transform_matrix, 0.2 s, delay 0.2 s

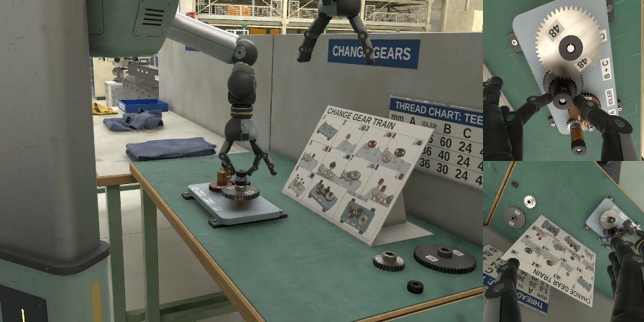R 375 -397 422, 0 0 -100, 0 100 0, 126, tips 0 -75 145, 23 74 147, 0 74 147, -23 74 147. L 442 -137 107, 0 0 -100, -46 89 0, 29, tips 0 23 144, 23 -88 140, 0 -23 146, -23 -86 141. Base. Camera -683 -658 450, 88 41 -25, 42 -91 2
right matrix: -1.000 -0.001 -0.003 0.375 -0.001 1.000 0.003 -0.397 0.003 0.003 -1.000 0.422; gripper: 0.126; thumb: 0.000 -0.075 0.145; index: 0.023 0.074 0.147; middle: 0.000 0.074 0.147; ring: -0.023 0.074 0.147
left matrix: -0.888 -0.459 0.004 0.442 -0.459 0.888 -0.003 -0.137 -0.002 -0.004 -1.000 0.107; gripper: 0.029; thumb: 0.000 0.023 0.144; index: 0.023 -0.088 0.140; middle: 0.000 -0.023 0.146; ring: -0.023 -0.086 0.141
base: 0.000 0.000 0.000

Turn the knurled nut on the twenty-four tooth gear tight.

right matrix: -1.000 -0.001 -0.003 0.375 -0.001 1.000 0.002 -0.398 0.003 0.002 -1.000 0.422
left matrix: -0.382 -0.924 0.002 0.443 -0.924 0.382 0.003 -0.136 -0.003 -0.001 -1.000 0.107; gripper: 0.026; thumb: 0.000 0.022 0.145; index: 0.023 -0.103 0.129; middle: 0.000 -0.020 0.146; ring: -0.023 -0.103 0.129
